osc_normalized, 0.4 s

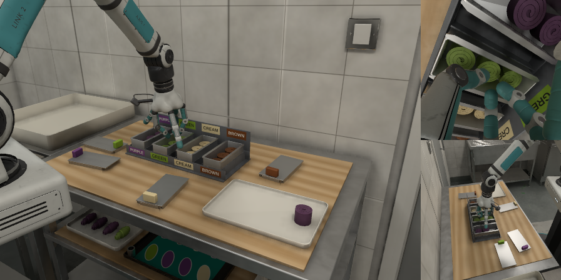R 616 180 88, 15 3 -99, 97 -18 14, 16, tips 0 -16 147, 112 -37 130, 9 12 147, -9 13 147, -112 -37 129. Base. Camera -31 -641 492, 65 65 -39, 70 -71 -2

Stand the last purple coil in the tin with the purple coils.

[-0.042, -0.018, 0.127, -0.048, 0.090, 0.350, 0.81, 0.000, 0.000, 0.000, 0.000, 0.000, 0.000, 0.000, 0.000, 0.000, 0.001, -0.008, -0.002, 0.000, 0.000, 0.000, 0.000, 0.000, 0.000]
